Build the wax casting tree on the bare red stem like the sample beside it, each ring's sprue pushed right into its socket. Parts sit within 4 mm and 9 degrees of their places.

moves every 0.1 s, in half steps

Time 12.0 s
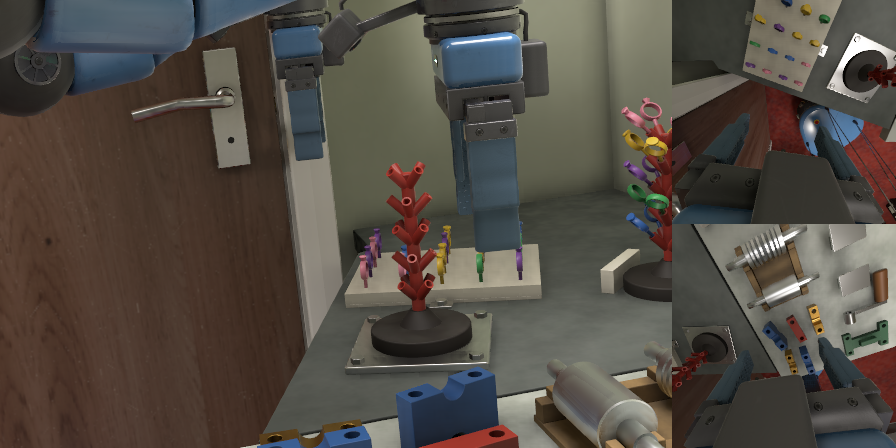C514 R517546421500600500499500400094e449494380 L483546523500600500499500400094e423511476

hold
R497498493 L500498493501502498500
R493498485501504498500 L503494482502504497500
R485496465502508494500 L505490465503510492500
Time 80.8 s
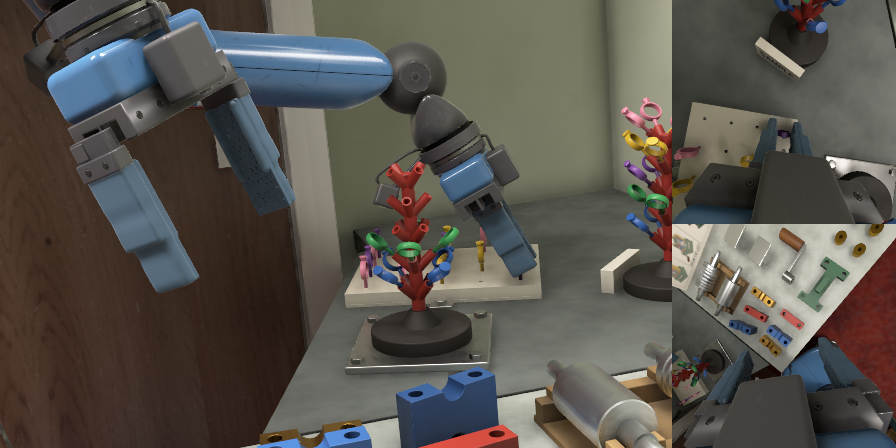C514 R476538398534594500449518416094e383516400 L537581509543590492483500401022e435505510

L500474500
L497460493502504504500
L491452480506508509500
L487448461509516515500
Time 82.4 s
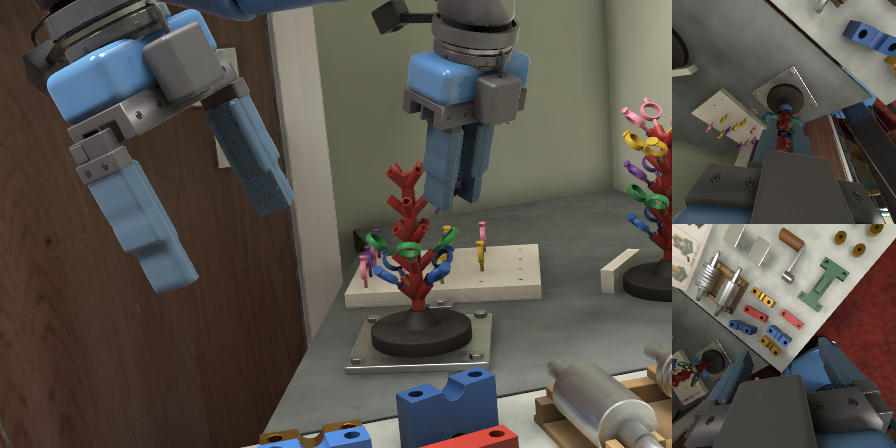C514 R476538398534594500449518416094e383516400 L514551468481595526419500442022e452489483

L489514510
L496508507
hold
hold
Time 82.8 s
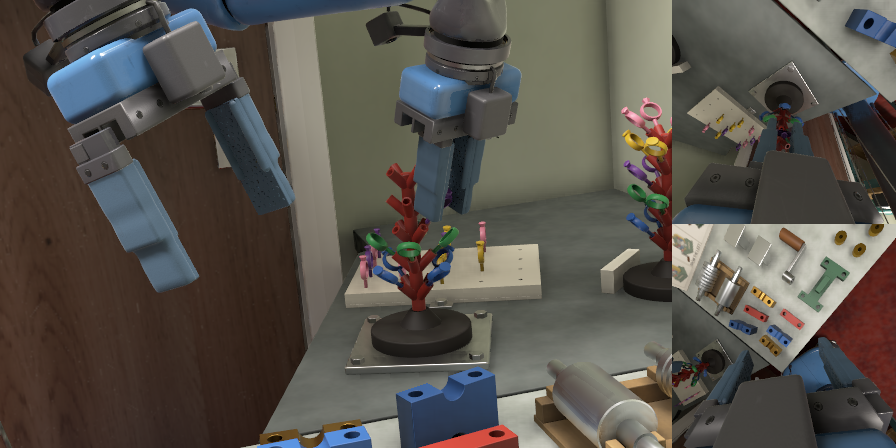C514 R476538398534594500449518416094e383516400 L513553469481595527418500442022e450490484

hold
hold
L499502502
L498506503
L494508506
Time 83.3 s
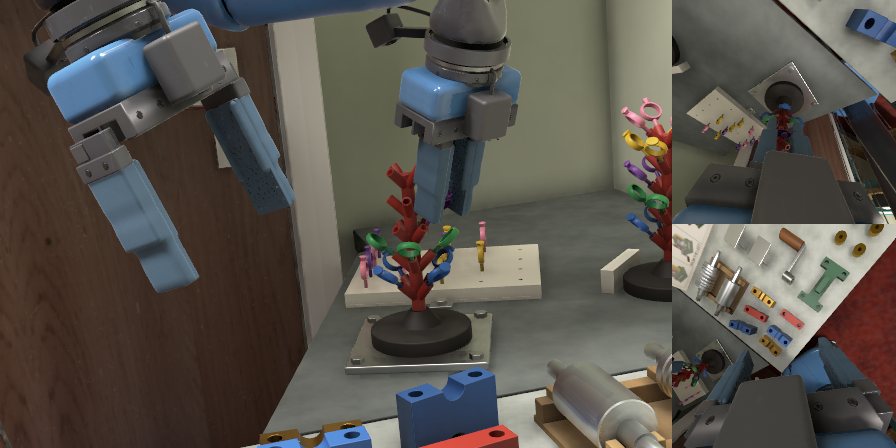C514 R476538398534594500449518416094e383516400 L513554469481595527418500442022e450491484

L493508507
L495510508
L495510508
L496508507
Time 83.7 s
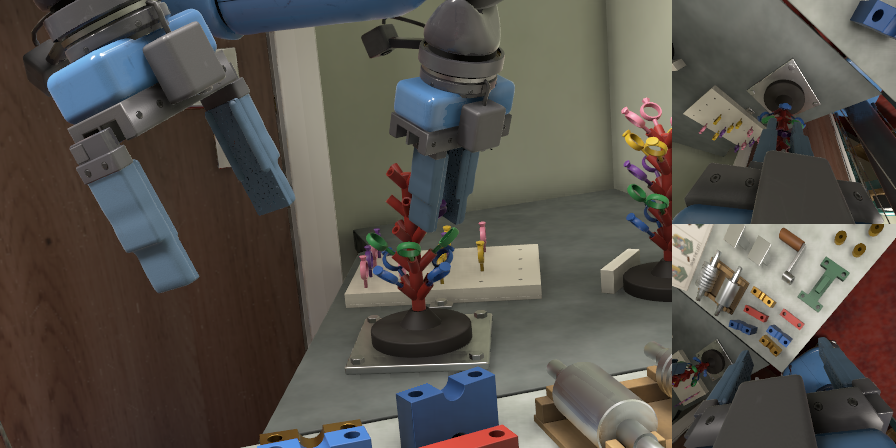C514 R476538398534594500449518416094e383516400 L511556471481594527418500442022e449492485

L497508505
hold
hold
hold
L499500502500500500506
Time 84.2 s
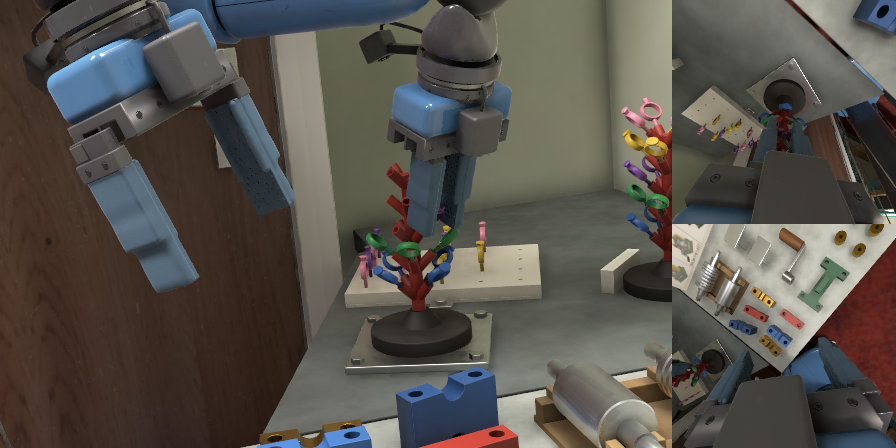C514 R476538398534594500449518416094e383516400 L511557472481595527418500442022e448493485

hold
hold
hold
hold
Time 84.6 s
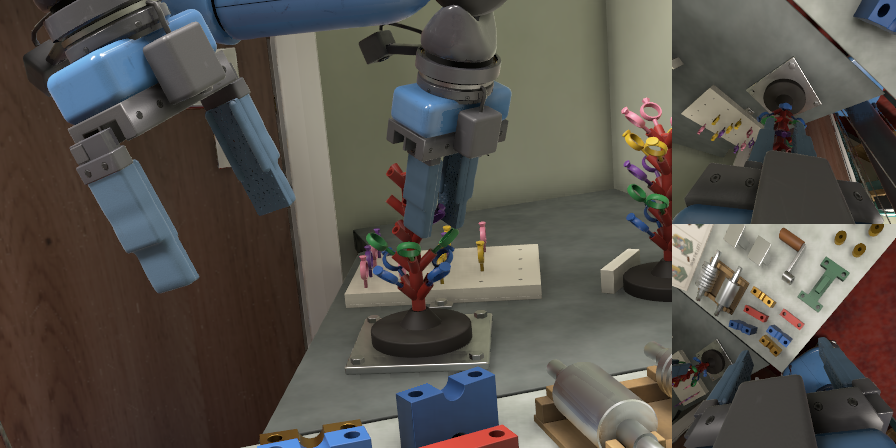C514 R476538398534594500449518416094e383516400 L511557472481594527418500442028e448493485

hold
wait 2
L505492492
L510482485
L518472483497498498500
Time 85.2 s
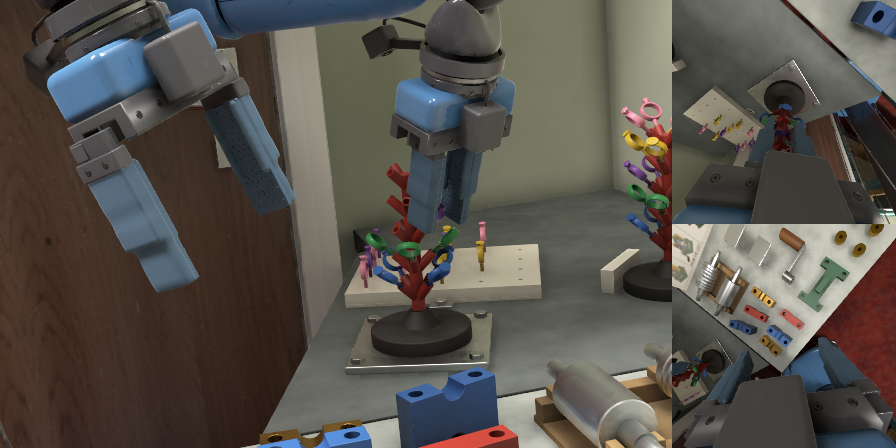C514 R476538398534594500449518416094e383516400 L512555470481595527418500442028e449492484

L524466485496494495500
L528466501492486490500
L531474522488480485500
L532490549486476481500
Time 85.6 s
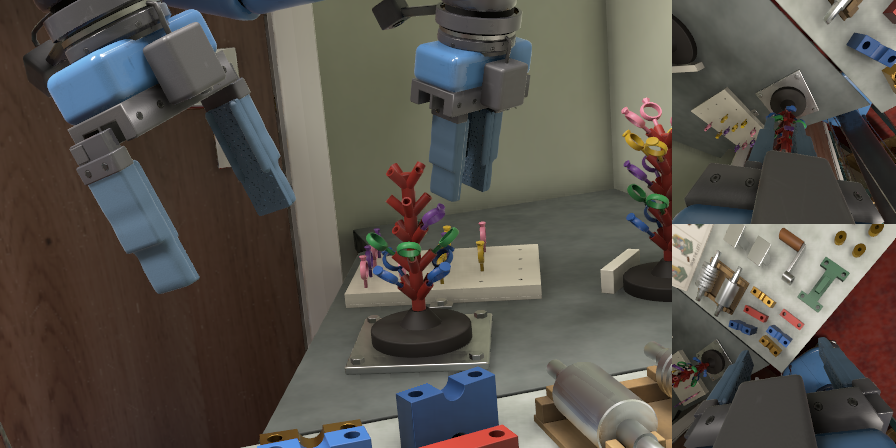C514 R476538398534594500449518416094e383516400 L518549470486597519425502434028e451491486

L529504573485472479500
L523518593484470477500
L514530607486470477500
L504540612490472479500
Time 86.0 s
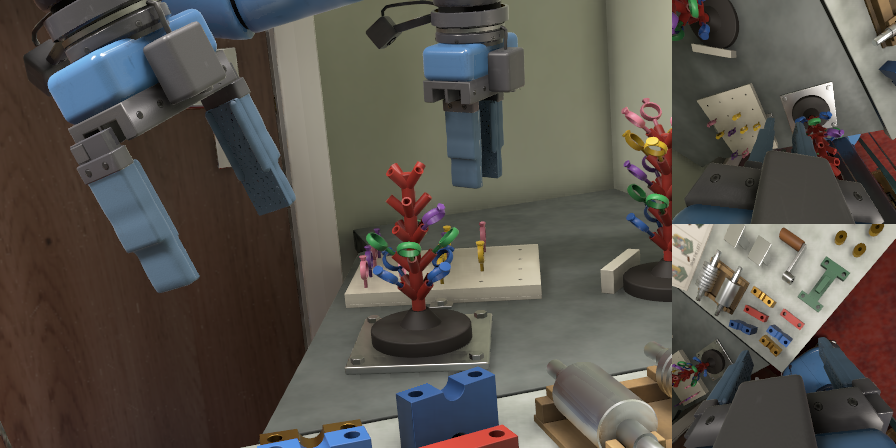C514 R476538398534594500449518416094e383516400 L524552490500600506442505419028e445498499

L498544610491476480500
L491544609492476478500
L485544607491472477500
L484544602486470477500
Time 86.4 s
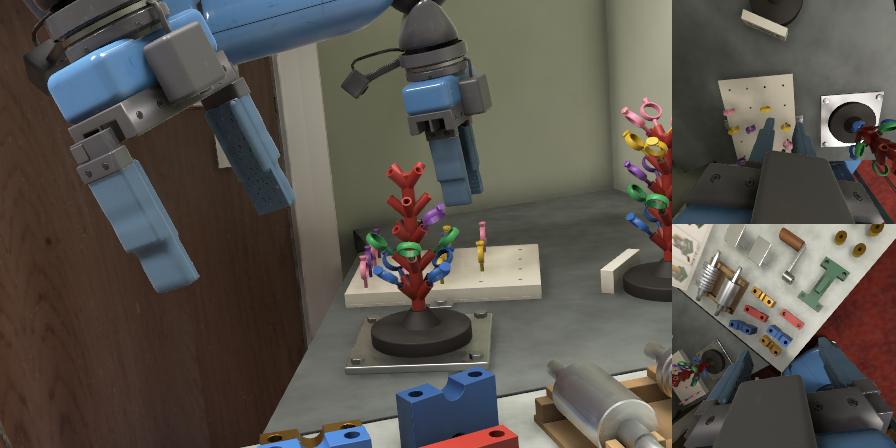C514 R476538398534594500449518416094e383516400 L522562514515599500460506408028e433506510

L484544592485470476500
L486544570488474478500
L491546547490478482500
L496550524493486488500
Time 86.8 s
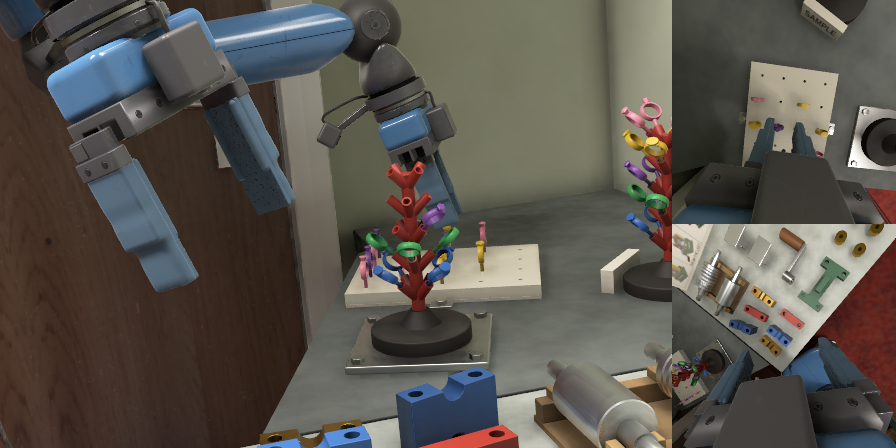C514 R476537399534594500449518416094e383516400 L519572530531595495480501402028e423510515

L498548511496494495500
L499536502
L500522500
hold
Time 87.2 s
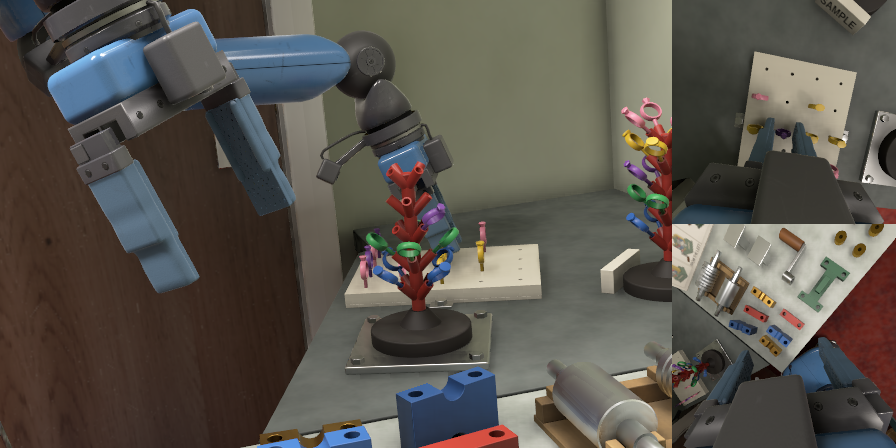C514 R476538398534594500449518416094e383516400 L519581532534594494483500401028e423510516

hold
hold
hold
L500500500500500500493
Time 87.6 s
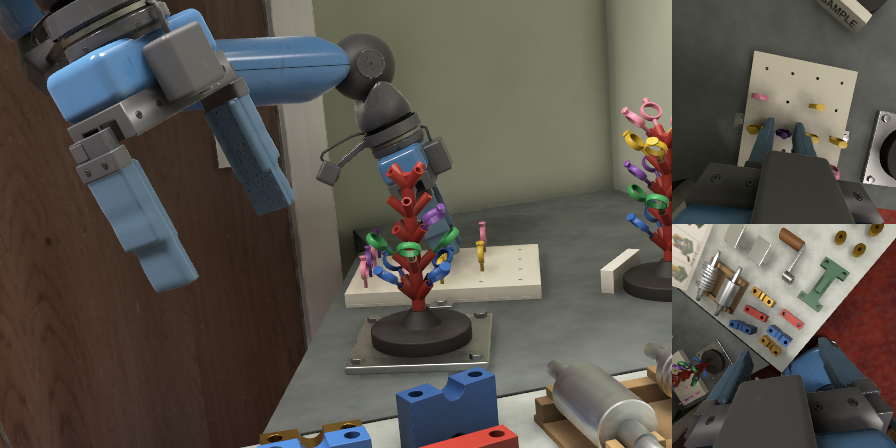C514 R476538398534594500449518416094e383516400 L519581532534594494483500401028e423510516

hold
hold
hold
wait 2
L500488500
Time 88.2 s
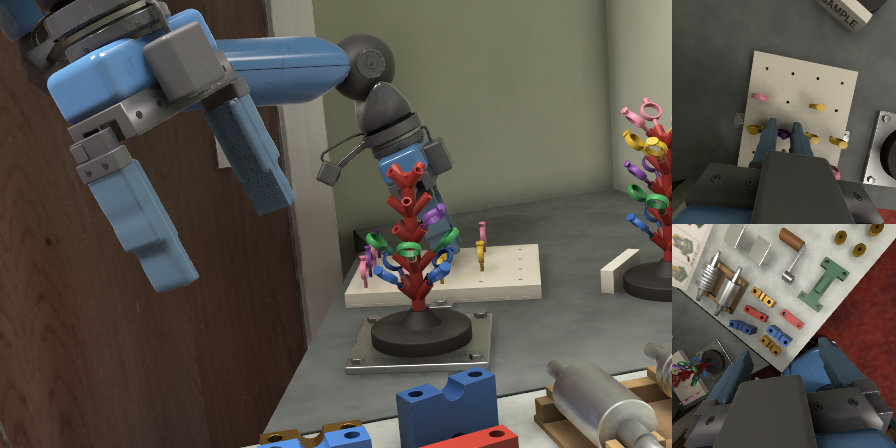C514 R476538398534594500449518416094e383516400 L519581532534594494483500401022e424510516

L500474500
L500456496501496503500
L499444490500492507500
L501440477496486517500
